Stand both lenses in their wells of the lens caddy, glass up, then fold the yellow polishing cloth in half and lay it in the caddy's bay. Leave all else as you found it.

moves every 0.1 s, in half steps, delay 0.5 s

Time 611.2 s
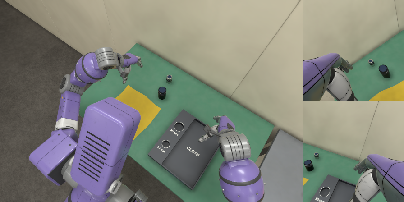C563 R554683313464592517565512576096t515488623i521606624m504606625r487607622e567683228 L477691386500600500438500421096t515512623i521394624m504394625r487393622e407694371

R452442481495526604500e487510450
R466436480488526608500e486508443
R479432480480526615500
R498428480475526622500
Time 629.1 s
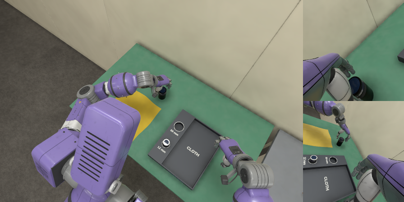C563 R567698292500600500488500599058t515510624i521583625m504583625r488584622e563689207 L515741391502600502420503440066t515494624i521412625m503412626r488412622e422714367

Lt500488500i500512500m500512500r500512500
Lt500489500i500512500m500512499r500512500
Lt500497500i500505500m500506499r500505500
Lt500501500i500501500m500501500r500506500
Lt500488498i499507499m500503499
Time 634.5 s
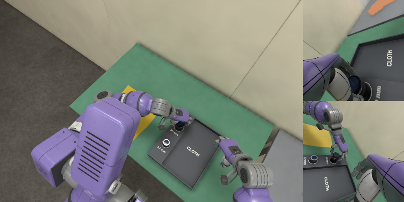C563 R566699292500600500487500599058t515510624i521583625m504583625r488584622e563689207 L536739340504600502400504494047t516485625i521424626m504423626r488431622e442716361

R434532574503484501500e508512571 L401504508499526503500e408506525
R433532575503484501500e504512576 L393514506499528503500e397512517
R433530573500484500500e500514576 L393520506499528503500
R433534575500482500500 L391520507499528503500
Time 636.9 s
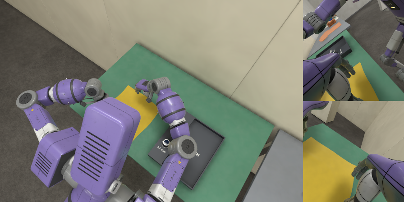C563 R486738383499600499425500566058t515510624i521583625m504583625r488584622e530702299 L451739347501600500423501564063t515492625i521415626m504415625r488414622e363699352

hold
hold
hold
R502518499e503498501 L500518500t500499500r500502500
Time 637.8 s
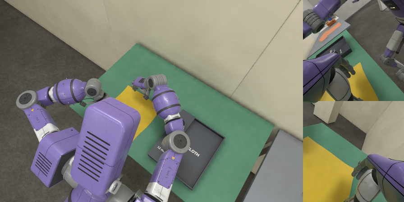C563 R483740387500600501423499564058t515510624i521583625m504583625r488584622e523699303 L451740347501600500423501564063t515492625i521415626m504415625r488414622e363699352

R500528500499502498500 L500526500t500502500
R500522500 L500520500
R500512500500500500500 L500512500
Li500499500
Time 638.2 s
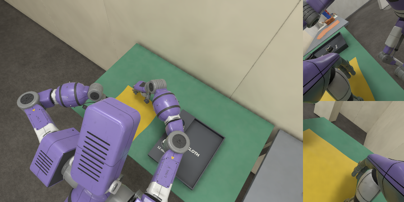C563 R484750387500600501423499564058t515510624i521583625m504583625r488584622e524701303 L451751347500600500423500564056t515488625i521417626m504417625r488416622e362701351

R500506500 Lm500499501
hold
Rt501503500i500497500m500498500r500497500 Lt500498500i500502500m500502500r500503500
Rt500506500i500495500m500495500r500495500 Lt500495500i500505500m500505500r500505500
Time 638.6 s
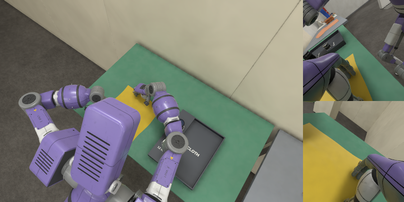C563 R484755387500600500424500565057t515510624i521583625m504583625r488584622e523704303 L451755347500600500423500564057t515490625i521418626m504417625r488416622e363702351

Rr500495500 Lr500505500
Ri500495500m500495500r500495500 Li500505500r500505500
Ri500495500m500495500r500495500 Li500505500m500505500r500505500
Ri500495500m500495500r500495500 Lt500496500r500505500
Rt501500500i500495500m500495500r500495500 Lt500495500i500505500m500505500r500505500
Ri500495500m500495500r500495500 Li500505500m500505500r500505500
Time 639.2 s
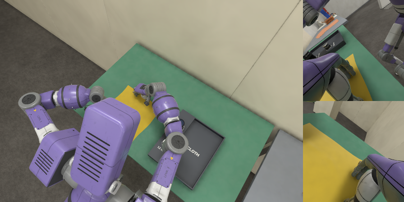C563 R484755387500600501424499564056t515511624i521582625m504582625r488581622e523704303 L451755346500600500423500564057t515490625i521418625m504418625r488418622e363702351

Rm500495500r500495500 Li500505500m500505500r500505500
Ri500494500m500495500r500495500 Lt500495500i500505500m500505500r500505500
Rm500495500r500495500 Lt500495500i500506500m500501500r500505500
Ri500499499m500495500r500495500 Lt500495500r500505500
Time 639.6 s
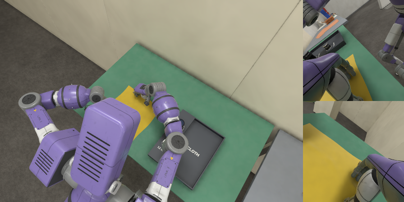C563 R484755387500600501424500564050t514513624i521579626m504577625r488575622e523704303 L451755346500600500423501564053t515488625i521420626m504420625r488425622e363702351

R502506499m500495500r500495500 Lt500494500i500503500r500505500
Rm500495500r500495500 Li500502499r500505500
Rm500495500r500495500 Lt500493499r500506500
Rm500495500r500495500 Lt500493499i500502499r500506500
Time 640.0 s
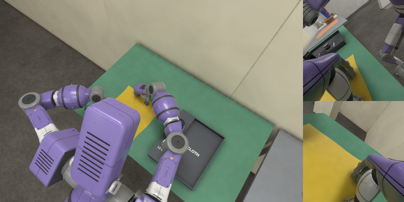C563 R484755387500600501424499564047t515512624i521578626m504570625r488568622e523704303 L451755346501600500423501564049t515485625i521421626m504422626r488431622e363702351

Rt501507499i500498500m500499499r500505500 Lt500493499m500501500r500506500
Rt501516498i500493499m500497498 Lt500494500r500506500
Rt501523497i500489499m500494498r500505500 Lr500506500
Rt501523496i500489498m500493498 Lt500494500r500506500
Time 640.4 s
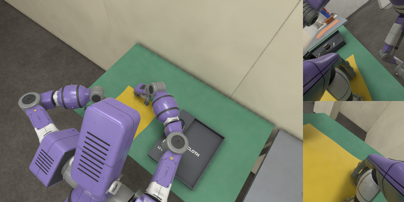C563 R484755387500600501423499564044t515512624i521577625m504565625r488562622e523704303 L451755346500600500423500564047t515483625i521421626m504421626r488437622e363702351

Rt501517496i500490499m500493499r500497500 Lt500493499r500506500
Rt501510497i500490498m500493499r500494500 Lt500492499m500501500
Rt500506499i500492499r500494500 Lm500501500
Rt500505500i500493499m501495500r500495500
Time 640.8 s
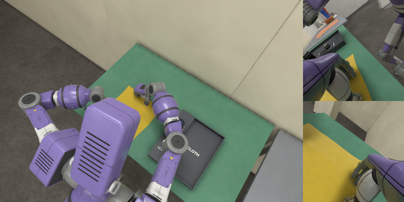C563 R484755387500600501423500564038t515517624i521575625m504563625r488563622e523704303 L451755346500600500423500564043t515479625i521423625m504421625r488445622e363702351

Rt500505499i500495499m501495499r500495500
Rt500506498i500495499m500494499r500495500 Lt501493499
Rt500507497i500495499m500493498r500495500
Lm501500500
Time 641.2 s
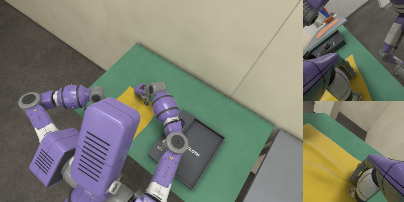C563 R484756387500600500423500564003t517540619i521563623m504554623r488562622e523704303 L451755347500600500423500564040t514476625i521423625m504420625r488452622e363702351

Rt500508497i499494499m501493498r500497500 Lt500495500i500499500
Rt500509497m501493498
Rt500510497i499493498m500492498 Lt500494500
Rm500492497r500498500 Lt500493499
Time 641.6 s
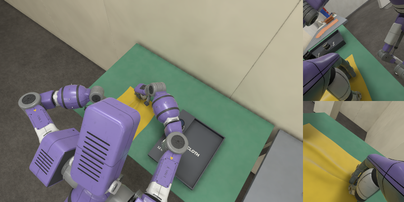C563 R484756387500600500423500564000t517542620i521557623m504551624r488555622e523704303 L451755347500600500423500564040t514476625i521423625m504420625r488453622e363702351

Rt500511496i500493498 Lt500493499
Rt500512496i500492498m501492497r500498500 L502508499t500492499
Ri500491497
Rt500513495r500498499
Ri500490496 Lt500491499
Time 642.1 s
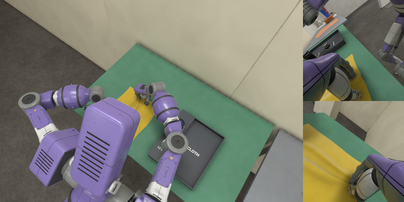C563 R483755387500600501423500564000t517542621i520556624m504549625r488550622e523704303 L451755347500600500423499564037t515473625i521422625m504419625r488453622e363702351

hold
Lt500491499
Rt500513495 Lt500490498
Lt500489498
hold
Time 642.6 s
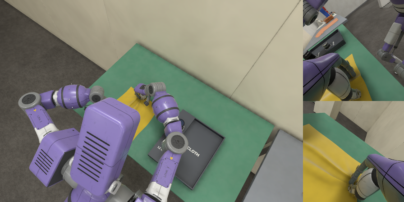C563 R483755387500600500423500564000t517542622i521556624m503545625r488547621e523704303 L450755347499600501423499564036t515471626i521422625m505419625r488453622e363702351

hold
Lt500488498
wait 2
Lt500487496i500503500m499502500r499480500
Lt501479493i500508499m500504499r500474500
Lt502471490i499511499m500506499
Lt503477491i499509499m500506499
Rt500513494 Li500507499r500496500
Lt501496499i500507499m500504500r500498500
hold
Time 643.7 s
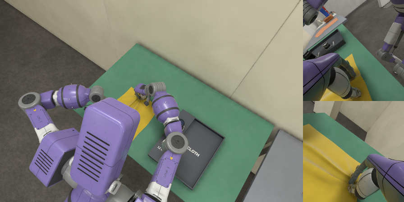C563 R484755387500600500424500564000t517543622i521556624m503544624r488547621e523704303 L450755347499600501423498564034t515470626i521423625m504420625r487449622e363702351

R502502499 L497502502r500498500
R500498500 L497500502t500497498i500508498m500505499r500499500
R501496502 L498498501t500496498
R501492502 L500494500r500499501
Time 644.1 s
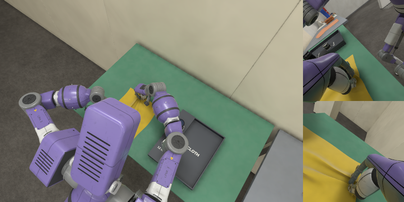C563 R484755387500600500423500564000t517543622i521557624m504544624r488547621e523704303 L451755346500600500423500564002t517444617i521430624m504424624r487430622e363703351

R500486500 L500486500
R499480498 L500480500
R499470498 L500470500m500503500r500499500
R499458498 L501458502i500508499
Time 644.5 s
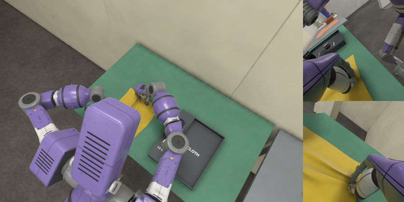C563 R484755387500600500423500564000t517543622i521556624m504544624r488547621e523704303 L451755347500600500423500564000t517443618i521431624m504426624r487431621e363702351

R499454498 L501454502
R500460500e504468502 L502460499t501495498
R500476500 L500476500t501494498i499508498m500503499r500500501
R500492500 L500492500r500501500
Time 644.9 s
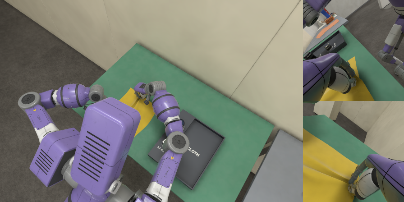C563 R484752387500600500423500564000t517543622i521556624m504544624r488547621e524703303 L451752347500600500423500564000t517443618i521431624m504428624r487431622e363702351

Lt500493497i499509497
hold
hold
hold
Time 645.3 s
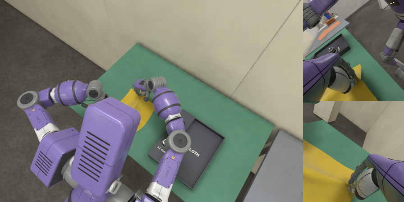C563 R483743387500600500423500564000t517543622i521556624m504544624r488547621e525697303 L451743347500600500423500564000t517443618i521432625m504429624r487431621e363700352

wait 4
R505476497 L505476497
R509450492 L509450492e510494510
R515426489e517446493 L514428488
R518412487e516436491 L517414486
R523404484e516444488 L522406483
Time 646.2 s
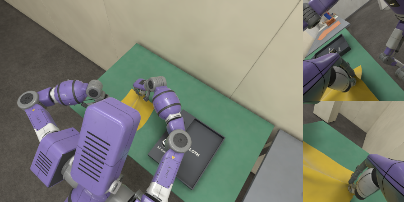C563 R483743387500600500423500564000t517543622i521556624m504544624r488547621e525696303 L451743347500600500423500564000t516442618i520431625m504429624r487433621e363700352

R528410480e519454485 L529408481
R543416471e530456476 L541418472
R557428463 L556430461
R574450453 L571450455
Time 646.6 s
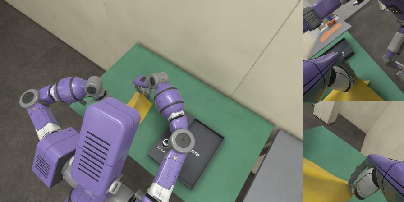C563 R486730385500600501424500564000t517543622i521556624m504544624r488547621e527690302 L453731345500600500423500564000t516442618i520431625m504429624r487433621e365699354

R587470446498498501500 L581470449500498500500
R592484443 L587484446
R594492439 L590492444
R594496439 L590496444
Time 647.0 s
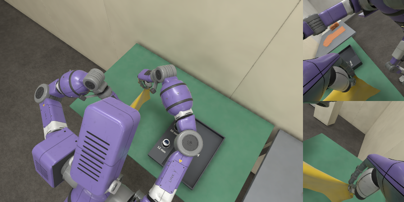C563 R493711380500600501423500564000t517543622i521556624m504543624r488547621e532679298 L461712340500600500423500564000t516442618i520431625m504429624r487433621e379700362

R593496440499498498500 L588496445499498498500
R593494440e542500444 L589496442
R591496441498498501500e535500445 L588496445e596478487
R595498441498498501500e531504445 L588498445
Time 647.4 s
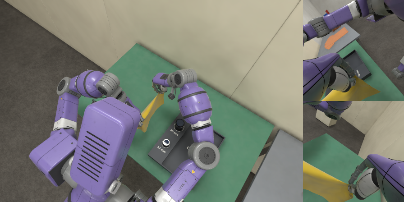C563 R512705368500600500423500564000t517543622i521556624m504543624r488547621e545678287 L478706329499600500423499563000t516442618i520431625m504429624r487433621e403699370

R590506444 L585508447501498497500
R567540457 L567540460
R547572469 L546572471
R533588477 L532588479
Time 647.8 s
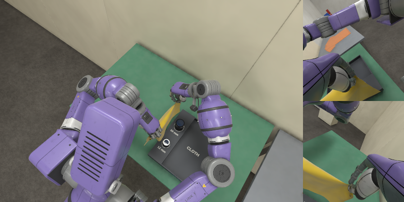C563 R531704355500600500422500563000t517543622i521556624m504543624r488547621e555680274 L497705316499600500422499563000t516442618i520431625m504429624r487433621e427696370

R532588475e514540464 L531588478
R547576462e514534460 L546576464
R564560450e514524455 L562562451
R572554445 L570554446
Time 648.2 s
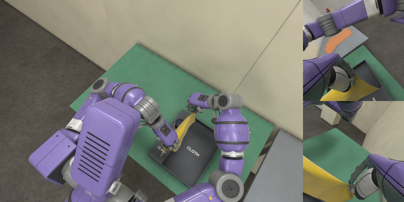C563 R548710343500600500422500562000t517543622i521556624m504543624r488547621e562683263 L513710305499600501422499562000t516442618i520431625m504429624r487433621e445694365

R567552448 L567552448
R558552456 L559554455
R549554461 L550558462
R538556469 L540558473
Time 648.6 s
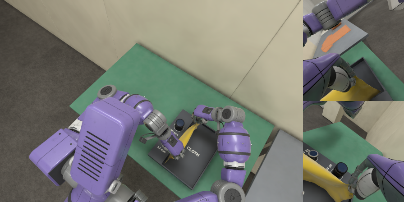C563 R557727337500600500422500562000t517543622i521556624m504543624r488547621e565692255 L522727299499600500422499562000t516442618i520431625m504429624r487433621e450704361

R528554480 L528556480
R520550486 L520552486
R513540490e500508496 L513540490
R508524493 L508526493
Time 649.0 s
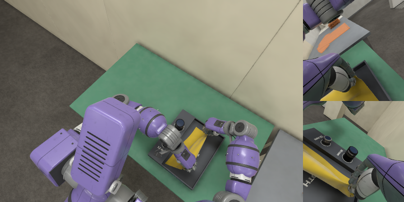C563 R571738326500600500422500562000t517543622i521556624m504543624r488547621e567697246 L536739288499600500422499562000t516442618i520431625m504429624r487433621e462709351

hold
R500500500
hold
Le499492503
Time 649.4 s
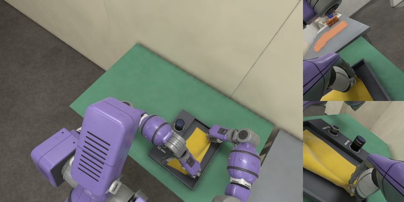C563 R576749321500600500422500562000t517543622i521556624m504543624r488547621e566702244 L541750284500600500422499562000t516442618i520431625m504429624r487433621e466715345

R502500499 L505500497
R504500495 L511500491e511484496
R508500493 L515500487e517480493
R508500493 L516498488e517480493
R505500497 L511498491e510488494
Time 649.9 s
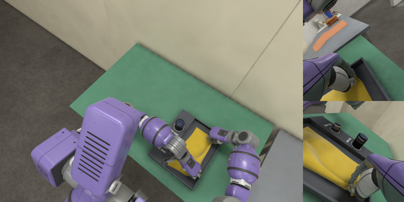C563 R577751321500600500422500563000t517543622i521556624m504543624r488547621e566702243 L542752283500600500422500562000t516442618i520431625m504429624r487433621e467717344

hold
hold
L502502499
hold
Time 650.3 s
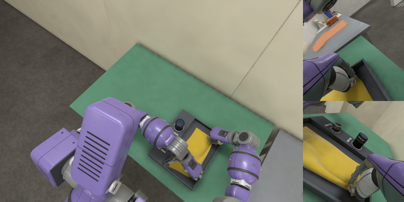C563 R578751320500600500422500563000t517543622i521556624m504543624r488547621e566702243 L544752282500600500422500562000t516442618i520431625m504429624r487433621e469714344

R497488502 L496488505t501494497e498484508
R491468508 L485470511e494462522
R483452514 L476454518e486452531
R476446518 L469444522
R471442521 L465442527
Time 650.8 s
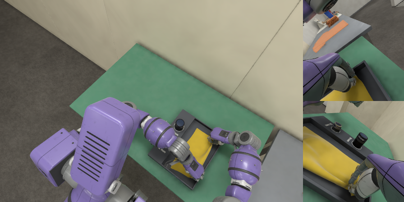C563 R578751320500600500422500563000t517543622i521556624m504543624r488547621e566702243 L545752281500600500422500562000t516442619i520431625m504432624r487433621e470712343

R467444526 L462444531
R467452526 L466452529
R472464523 L472464523
R485480513 L482478513
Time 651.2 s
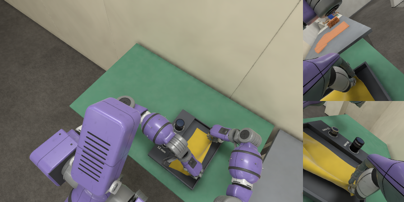C563 R576744322500600500422500563000t517543622i521556624m504543624r488547621e567700243 L542745283500600500422500562000t516442619i520431625m504430624r487433621e468706347

R494490506
hold
hold
hold
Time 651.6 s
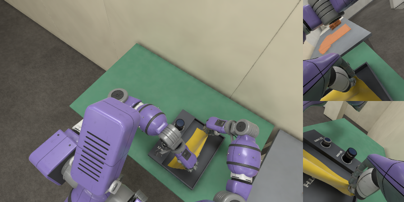C563 R569733327500600500422500562000t517543622i521556624m504543624r488547621e567695246 L534734289500600500422500562000t516442619i520431625m504430624r487433621e462700354

R512516489 L515514489
R527532478 L530530476
R535544473 L539544468
R535552473 L542552469
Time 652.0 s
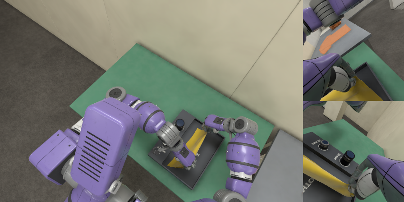C563 R568731328500600500422500563000t517543622i521556624m504543624r488547621e566694248 L533732291500600500422500562000t516442619i520431625m504430624r487433621e460699355

R529556479e500514488 L533556474e526516473
R524556482 L525556479e520498482
R517550486 L520550486e514502485
R512542489 L515540489e509512488
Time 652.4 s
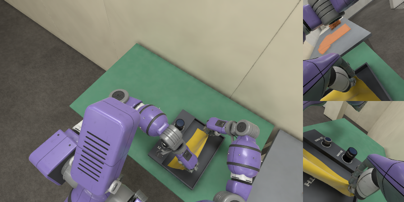C563 R571735325500600500422500563000t517543622i521556624m504543624r488547621e567696246 L537736287500600500422500562000t516442619i520431625m504430624r487433621e463701353

R509524495 L508524493
R503508498
R500500500 Lm500501500
hold
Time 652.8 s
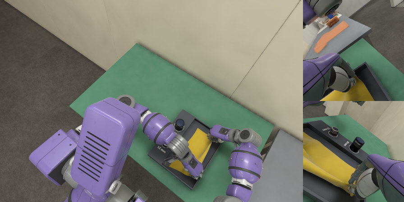C563 R577747321500600500422500563000t517543622i521556624m504543624r488547621e567700243 L543748282499600500422499562000t516442619i520431625m504430624r487433621e469703347

R500498500 L500498500
R496482505 L494482506
R489462509 L485464511
R481444515 L474446519
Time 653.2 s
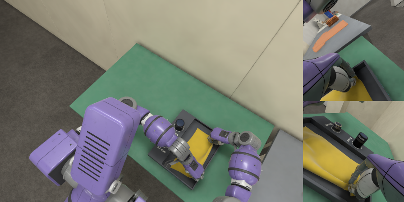C563 R578752320500600500422500562000t517543622i521556624m504543624r488547621e567702243 L545752281500600500422500562000t516442619i520431625m504431624r487433621e470705345

R474434519 L467434526
R463432528 L461432532
R455434535 L454436536
R449440540e496470530 L448440541
R444442543 L444440543
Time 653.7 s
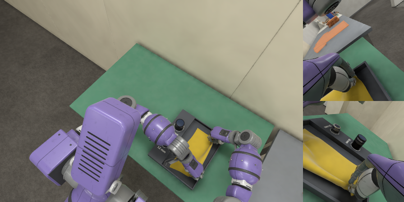C563 R578748320500600500422500563000t517543622i521556624m504543624r488547621e567701243 L544748282500600500422500562000t516442619i520431625m504430624r487433621e469703347

R442446544 L444446543e445468536
R448452541 L448452541
R457460534 L457460534
R472474523 L471474521
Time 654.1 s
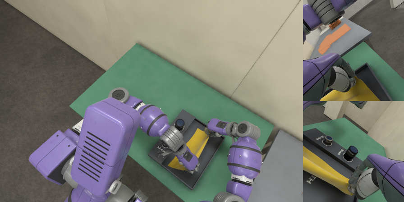C563 R570734326500600500422500563000t517543622i521556624m504543624r488547621e567696246 L535735289501600500422500562000t516442619i520431625m504430624r487433621e462697354

R485486511 L485488511
hold
L500500500
hold
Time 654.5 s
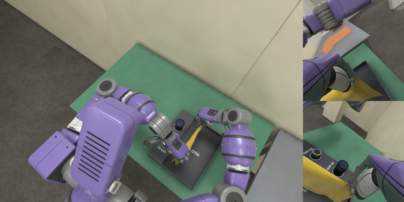C563 R558722336500600500422500562000t517543622i521556624m504543624r488547621e565690254 L523723298501600500421500562000t516442619i520431625m504430624r487433621e451690362

hold
hold
hold
hold
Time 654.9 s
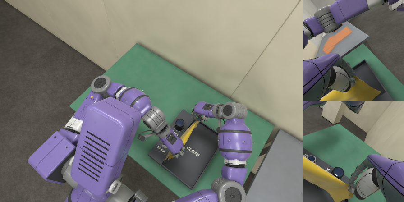C563 R554718339500600500422500563000t517543622i521556624m504543624r488547621e564688257 L519719301500600500422500562000t516442619i520431625m504430624r487433621e446689364

hold
hold
hold
hold
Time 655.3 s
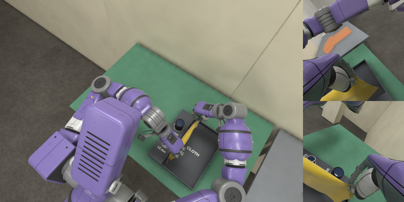C563 R554718339500600500422500563000t517543622i521556624m504543624r488547621e564689257 L519719301500600500422500562000t516442619i520431625m504430624r487433621e447689364

hold
hold
hold
hold
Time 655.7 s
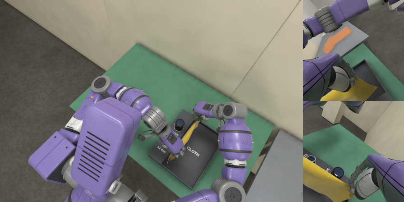C563 R554718339500600500422500563000t517543622i521556624m504543624r488547621e564689257 L519719301500600500422500562000t516442619i520431625m504430624r487433621e447689364

hold
R494516506 L494520506
R491532508 L491540508
R509542495 L505552497
